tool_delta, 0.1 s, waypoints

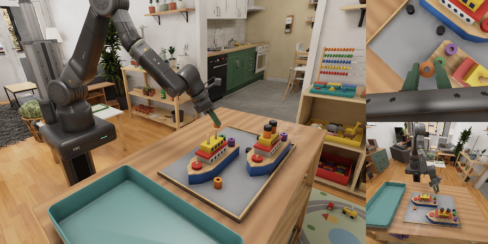R 121 350 778, 51 86 3, 6 0 -100, 27. Base. Camera 1271, -2 41 91, 100 6 0

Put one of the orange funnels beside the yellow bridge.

R504522484499500502490
